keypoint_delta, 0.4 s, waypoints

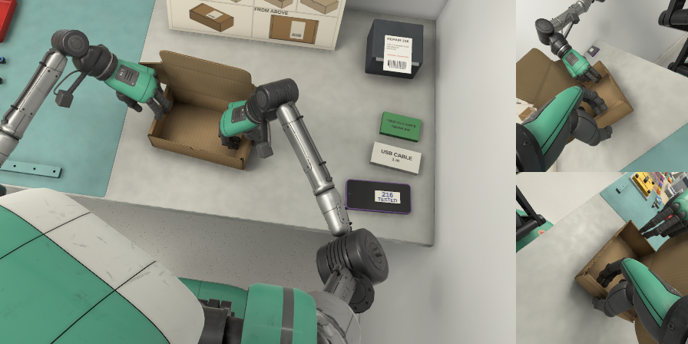R -3 997 435, 23 97 1, -97 23 10, 27, tips 15 26 124, 23 68 125, 6 67 125, -10 40 63, -22 39 57. L -216 950 490, 9 100 1, -96 8 27, 31, tips 15 -23 124, 23 -70 125, 6 -69 124, -10 -40 66, -22 -39 60. Base. Camera 1829, 2 94 34, 100 -3 0

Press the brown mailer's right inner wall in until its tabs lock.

R500501501496500499505498498t500501500i500499500m500500500r500500501l500500500 L500512501493500500502500498t500500500i500500500m500498501r500500500l500500500 B500500500
